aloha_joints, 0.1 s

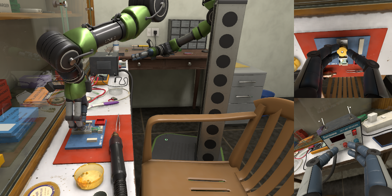R joints 6 -32 92 102 -65 -11, 379 -97 102, 92 30 -26, 24 -94 -25, 22, tips 0 -20 146, 12 19 146, -12 19 146. L joints 64 30 47 24 -110 38, 334 645 43, 0 0 -100, 17 -98 0, 17, tips 0 17 145, 12 -17 147, -12 -16 146. Torso joints 690. Base. Camera 23 1133 348, 20 -90 -38, -98 -22 2
[1.115, 0.529, 0.828, 0.416, -1.921, 0.660, 0.13, 0.000, 0.017, 0.145, 0.012, -0.017, 0.147, -0.012, -0.016, 0.146, 0.105, -0.560, 1.614, 1.783, -1.140, -0.189, 0.17, 0.000, -0.020, 0.146, 0.012, 0.019, 0.146, -0.012, 0.019, 0.146, 0.690, 0.000, 0.000, 0.000]

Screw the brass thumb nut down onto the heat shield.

[1.138, 0.470, 0.942, 0.542, -1.859, 0.915, 0.14, 0.000, 0.018, 0.145, 0.012, -0.019, 0.147, -0.012, -0.017, 0.146, 0.108, -0.560, 1.614, 1.782, -1.143, -0.189, 0.18, 0.000, -0.020, 0.145, 0.012, 0.019, 0.146, -0.012, 0.019, 0.146, 0.690, 0.000, 0.000, 0.000]
